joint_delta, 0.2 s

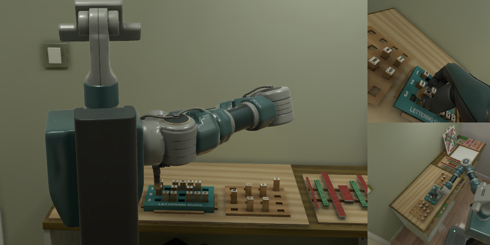R joints 97 62 -111 135 -137 79 -84, 450 -176 105, 1 -1 -100, 97 -23 1, 6, tips 15 32 124, 16 60 125, 7 45 63, -10 43 56, -22 42 51. Torso joints 661. Base. Camera -1240 45 830, 94 -17 -31, -17 -98 0

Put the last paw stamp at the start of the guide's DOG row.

R491505496499489487499494t502513496i502488496m500500500r500500500l501499500 B500500500
